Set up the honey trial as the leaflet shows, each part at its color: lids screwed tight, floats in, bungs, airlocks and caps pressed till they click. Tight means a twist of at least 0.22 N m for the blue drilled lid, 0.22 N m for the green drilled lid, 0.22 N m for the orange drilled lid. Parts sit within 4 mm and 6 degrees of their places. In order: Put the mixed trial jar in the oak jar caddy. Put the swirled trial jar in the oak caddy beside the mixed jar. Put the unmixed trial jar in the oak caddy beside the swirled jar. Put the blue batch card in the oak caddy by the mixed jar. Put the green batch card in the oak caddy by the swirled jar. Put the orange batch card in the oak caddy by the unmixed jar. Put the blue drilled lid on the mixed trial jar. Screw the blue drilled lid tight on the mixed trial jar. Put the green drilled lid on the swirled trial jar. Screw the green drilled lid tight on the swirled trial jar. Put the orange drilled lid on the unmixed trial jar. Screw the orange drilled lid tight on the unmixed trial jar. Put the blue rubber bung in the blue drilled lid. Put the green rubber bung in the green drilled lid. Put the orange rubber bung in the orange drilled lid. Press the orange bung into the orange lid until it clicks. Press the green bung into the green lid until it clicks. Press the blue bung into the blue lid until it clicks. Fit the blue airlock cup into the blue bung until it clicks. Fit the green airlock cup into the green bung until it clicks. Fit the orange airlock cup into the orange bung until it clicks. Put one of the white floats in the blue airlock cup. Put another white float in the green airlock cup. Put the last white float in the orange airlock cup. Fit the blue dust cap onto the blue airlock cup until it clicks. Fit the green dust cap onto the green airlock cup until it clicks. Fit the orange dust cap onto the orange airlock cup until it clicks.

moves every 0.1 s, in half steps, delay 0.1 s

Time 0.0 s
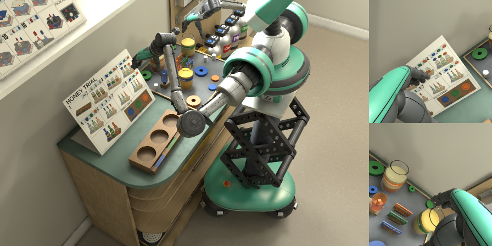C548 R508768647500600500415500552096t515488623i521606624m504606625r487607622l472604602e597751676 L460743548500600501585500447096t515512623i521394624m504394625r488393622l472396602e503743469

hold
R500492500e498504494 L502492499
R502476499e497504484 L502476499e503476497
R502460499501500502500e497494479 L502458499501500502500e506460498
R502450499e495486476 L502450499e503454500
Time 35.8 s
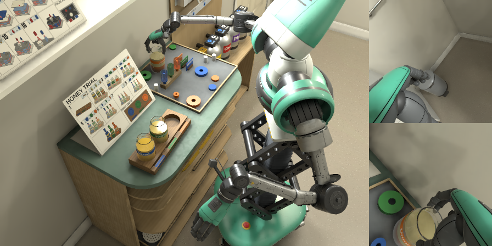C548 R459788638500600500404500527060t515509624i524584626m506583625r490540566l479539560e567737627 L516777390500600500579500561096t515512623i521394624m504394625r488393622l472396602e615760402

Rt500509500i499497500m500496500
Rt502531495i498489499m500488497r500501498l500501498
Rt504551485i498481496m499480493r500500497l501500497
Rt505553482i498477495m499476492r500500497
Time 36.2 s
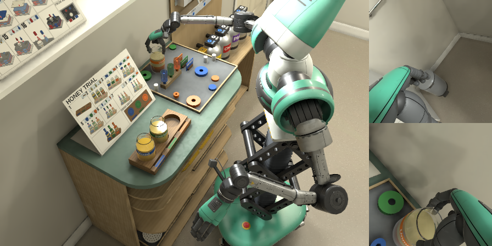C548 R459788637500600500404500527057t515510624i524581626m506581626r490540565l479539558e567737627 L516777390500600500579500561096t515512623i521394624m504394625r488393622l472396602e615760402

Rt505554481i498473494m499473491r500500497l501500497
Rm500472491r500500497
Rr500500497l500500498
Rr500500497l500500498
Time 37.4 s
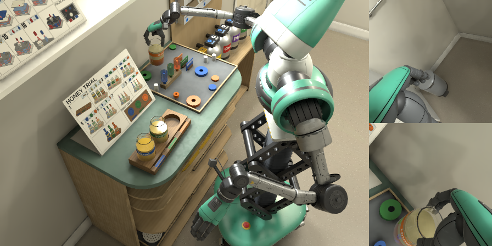C548 R459768631500600501403500524055t515511625i525581626m506582625r490541557l478541552e567732629 L516777390500600500579500561096t515512623i521394624m504394625r488393622l472396602e615760402

R499432408500484500500
R500448399500484500500t504550483m500474492r500502499
R499462392499484498500
R500470388497484500500
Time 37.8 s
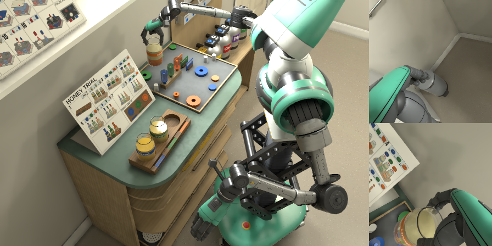C548 R459757609500600501401500513055t515511625i525581625m507582625r490543556l478542551e562733627 L515777390500600500579500561096t515512623i521394624m504394625r488393622l472396602e615760402

R506476388498484501500
R512482389500486500500t505549484i497476495
R517486389500486500500
R523490390500484500500t505548484
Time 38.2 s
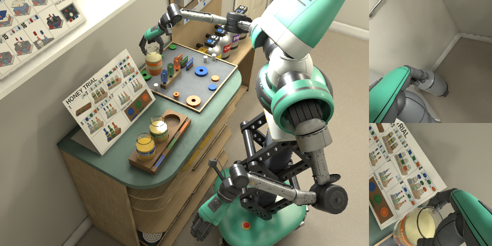C548 R461754585500600500400500502055t515511625i525581625m507582625r490543556l478541551e555737622 L515777390500600500579500561096t515512623i521394624m504394625r488393622l472396602e615760402

R530496391500484500500
R536502392500484500500e479514479
R540508393499484498500
R544512398499486498500
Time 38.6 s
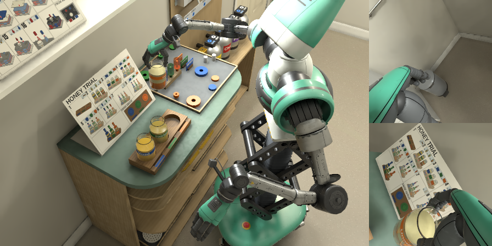C548 R468755562500600501401500490055t515511625i525580625m507582625r490543556l478541551e550741617 L515777390500600500579500561096t515512623i521394624m504394625r488393622l472396602e615760402

R545520400500486500500
R546528404500484500500
R541544413499484498500
R536556426499486498500
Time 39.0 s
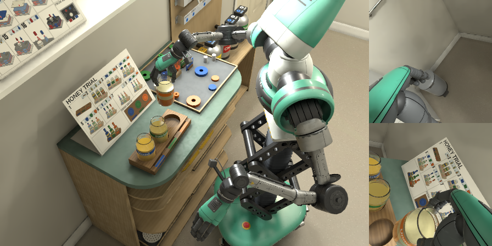C548 R477763541500600501402500479055t515511625i525581625m507582625r490543556l478541551e547747610 L515778390500600500579500561096t515512623i521394624m504394625r488393622l472396602e615760402

R525560449t506548484i496476495
R513554473498496501500
R506538489
R503520497t504550483
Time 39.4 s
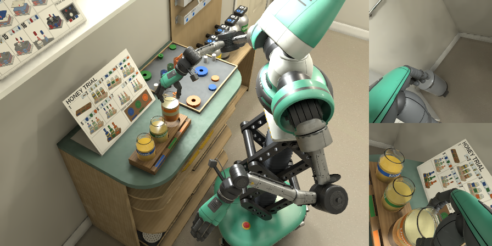C548 R481775533500600500403500474055t517511625i524581625m506581625r490543556l478541551e550752608 L515778390500600500579500561096t515512623i521394624m504394625r488393622l472396602e615760402

R502506499t504551482i498475494m499474491
hold
hold
hold
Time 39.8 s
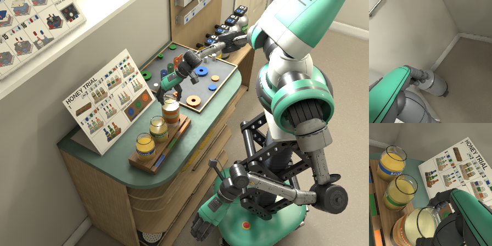C548 R481777533500600500403500474055t517511625i524581625m506581625r490543556l478541551e550753608 L515778390500600500579500561096t515512623i521394624m504394625r488393622l472396602e615760402

hold
R501494502
hold
hold
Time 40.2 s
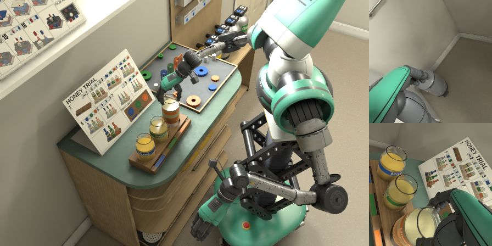C548 R481776533500600500403500474055t517511625i524581625m506581625r490543556l478541551e550753608 L515778390500600500579500561096t515512623i521394624m504394625r488393622l472396602e615760402

R503494500
hold
Rt503550483i497475495
R500498500
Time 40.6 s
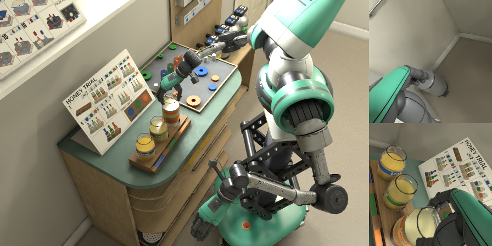C548 R481776534500600500403500474055t517511625i524581625m506581625r490543556l478541551e550753608 L515778390500600500579500561096t515512623i521394624m504394625r488393622l472396602e615760402

R500510500503500497500
R498522501
R498526501502500499500t503551482
R501524502
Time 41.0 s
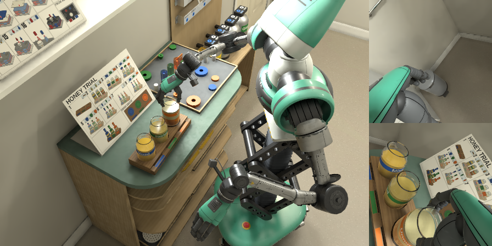C548 R481781534502600501403502474055t516511625i524581625m506581625r490543556l478541551e551754608 L515778390500600500579500561096t515512623i521394624m504394625r488393622l472396602e615760402

R501524502
R502524499
R502514499
hold
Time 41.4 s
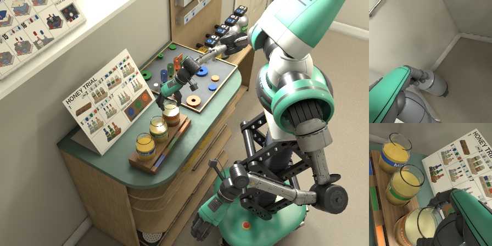C548 R481786534501600501403502474055t515511625i524581625m506581625r490543556l478541551e553755608 L515777390500600500579500561096t515512623i521394624m504394625r488393622l472396602e615760402

hold
R500502500t501528495i499487498m500486496
Rt500499500i500499500m500499500
R501500502i500501500m500501500
Rt500499500i500502500m500502500
Ri500502500m500502500
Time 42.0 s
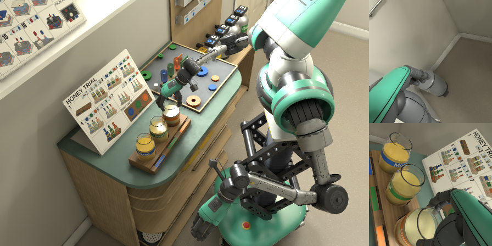C548 R481787534501600501403501474060t515508625i524583625m506583625r490543556l478541551e553755608 L516778390500600500579500561096t515512623i521394624m504394625r488393622l472396602e615760402

Rt500499500i500503500m500503500
Rt500492499i500508500m500508500r500498504l500500502
Rt500489499i500513500m500512500l500499503
Ri500513500m501512500r500498507l501497504
Rt500496500i500506500m501506500l501498505
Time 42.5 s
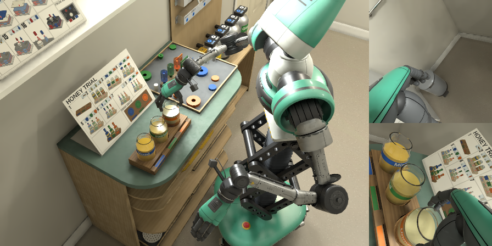C548 R481787534501600501403502474083t515498624i524596626m506595626r490541560l478540554e553755608 L516777390500600500579500561096t515512623i521394624m504394625r488393622l472396602e615760402

Ri499500500m501501500l500500503
Rt500501501i500497500m500498500r500500502l500500503
Rr500500502
Rr500500502
Rr500500502l501500501
hold
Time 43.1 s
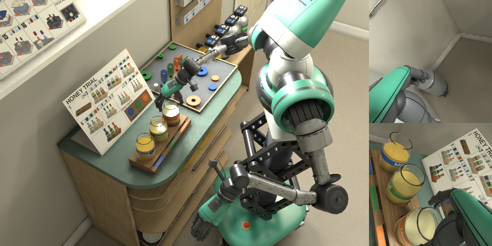C548 R481787534501600501403502474082t515498625i524595626m506596626r490541566l479539559e553755608 L516777390500600500579500561096t515512623i521394624m504394625r488393622l472396602e615760402

hold
R502474499
R504452505
R510454526500504503500e501476526
R516470555500508506500
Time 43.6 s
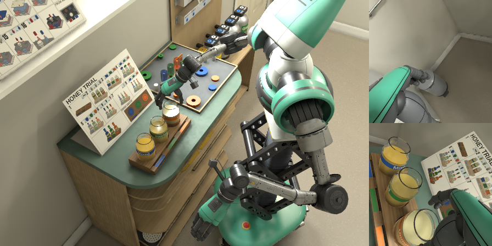C548 R482780535501600501403501475082t515498625i524595626m506596626r490541566l479539559e552752610 L516778390500600500579500561096t515512623i521394624m504394625r488393622l472396602e615760402

R525486590498516510500
R532500613496522511500
R533508620498522513500
R533512617499522514500
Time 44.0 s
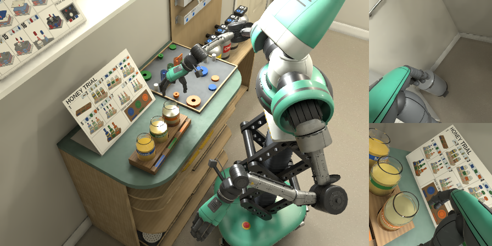C548 R487778555493600500401493488082t515498625i524595626m506595626r490541566l479539559e570738628 L516777390500600500579500561096t515512623i521394624m504394625r488393622l472396602e615760402

R531514608499520514500
R528516598501518513500e535312525 Le501500502
R529518600502520511500e524340500
R532520616501524513500e532380488
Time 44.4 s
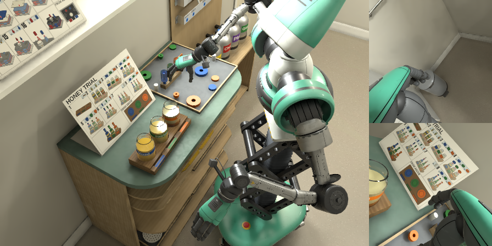C548 R493782578483599501402483502082t515498625i524595626m506595626r490541566l479539559e580701635 L516777390500600500579500561096t515512623i521394624m504394625r488393622l472396602e615760402

R536526623499524514500e535418485
R536528626500524516500e533452489
R534530624503526516500e527478495
R534534621505526514500
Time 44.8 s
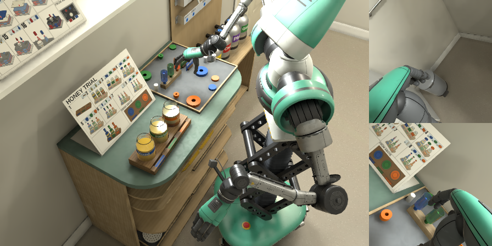C548 R500787605473596506406472520082t515498625i524595626m506595626r490541566l479539559e587688632 L516777390500600500579500561096t515512623i521394624m504394625r488393622l472396602e615760402

R535538619505524514500
R533540617505524514500
R529544603505522512500
R522544579505518509500
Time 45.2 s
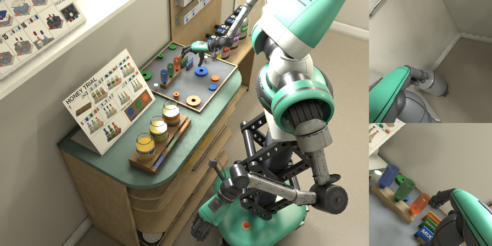C548 R508796631465592514414462535082t515498625i524595626m506595626r490541566l479539559e590692633 L516777390500600500579500561096t515512623i521394624m504394625r488393622l472396602e615760402

R515538551504512507500
R507528523
R502516509
R500506503
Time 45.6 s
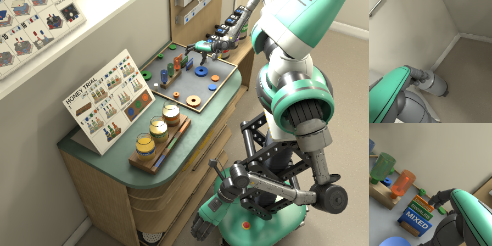C548 R510803640462591518419458540082t515498625i524595626m506595626r490541566l479539559e588697634 L516777390500600500579500561096t515512623i521394624m504394625r488393622l472396602e615760402

hold
hold
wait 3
R499500498
hold
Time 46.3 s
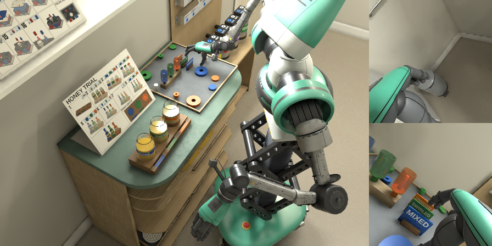C548 R510804641462591519419458540082t515498625i524595626m506595626r490541566l479539559e588698635 L516777390500600500579500561096t515512623i521394624m504394625r488393622l472396602e615760402

hold
Rt500502500i497496500m498497500r501493500l502496501
Rt500518500i497489500m498487500
Rt500533500i498489500m498488500r500494501l502496502
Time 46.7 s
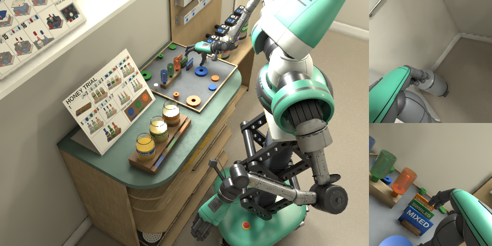C548 R510804640462591519419458540073t515502625i522590626m505591626r491535567l480536560e588698635 L516777390500600500579500561096t515512623i521394624m504394625r488393622l472396602e615760402

Rt501541497l501498502
Rt503539493r500499500
Rt504531491
hold
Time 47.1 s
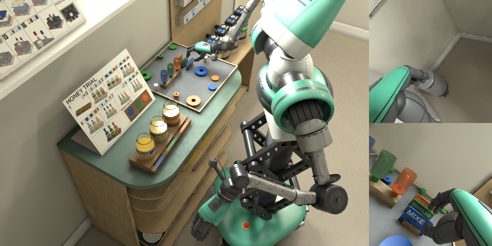C548 R510804640462591519419458540019t518549620i521583626m504583626r491533568l480534562e588698635 L516777390500600500579500561096t515512623i521394624m504394625r488393622l472396602e615760402

hold
hold
hold
R500518500500502500500
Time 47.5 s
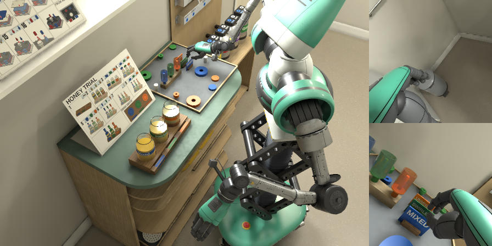C548 R510804640462591519419458540010t519558616i521583626m504583626r491533568l480534562e588698635 L516777390500600500579500561096t515512623i521394624m504394625r488393622l472396602e615760402

R500536500500504500500
R498534501500504500500
R497522503
R497510503
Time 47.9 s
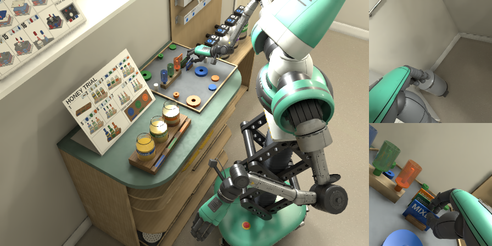C548 R509810641462591519420458542010t519558616i521583626m504583626r491533568l480534562e586704635 L516777390500600500579500561096t515512623i521394624m504394625r488393622l472396602e615760402

hold
hold
hold
hold
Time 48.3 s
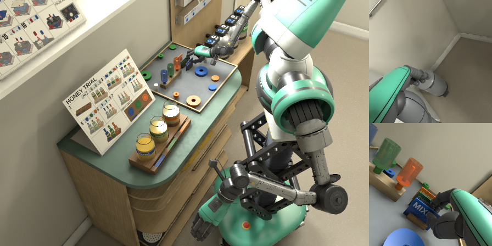C548 R509811641462591520420458542010t519558616i521583626m504583626r491533568l480534562e586704635 L516777390500600500579500561096t515512623i521394624m504394625r488393622l472396602e615760402

hold
hold
Ri500494500m500495500
Ri501497501
Ri501497501m500495500
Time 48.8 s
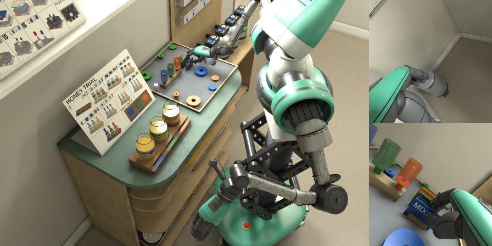C548 R509810641462591520420458542007t519558616i521581626m504581626r491533568l480534562e586704635 L516777390500600500579500561096t515512623i521394624m504394625r488393622l472396602e615760402

Ri501497501m500495500
Rm500495500
Ri500496500m500495500
Ri500496500m500495500
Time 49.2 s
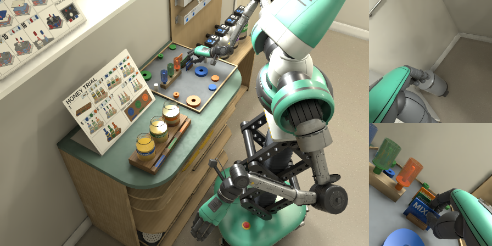C548 R509810641462591520420458542002t519558616i522577627m504574626r491533568l480534562e586704635 L516777390500600500579500561096t515512623i521394624m504394625r488393622l472396602e615760402

Ri499496500m500495500
Ri499496500
Ri499496500m500497499
Ri500495500m500496499
